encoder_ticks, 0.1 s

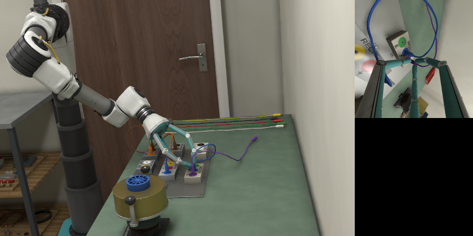R joints 65 85 -115 115 -2 -62 140, 495 -589 59, 58 -53 -62, 24 -61 75, 12, tips 0 -16 199, 10 4 198, -8 8 198. Torso joints 459. Base. Camera 516 -1955 664, -3 95 -31, 99 0 -11
2788,3018,744,3361,2031,1343,3641,12,0,-16,199,10,4,198,-8,8,198,459,0,0,2048

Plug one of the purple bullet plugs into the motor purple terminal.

2786,3014,744,3353,2031,1348,3643,0,0,-16,199,1,2,196,0,3,196,458,0,0,2048
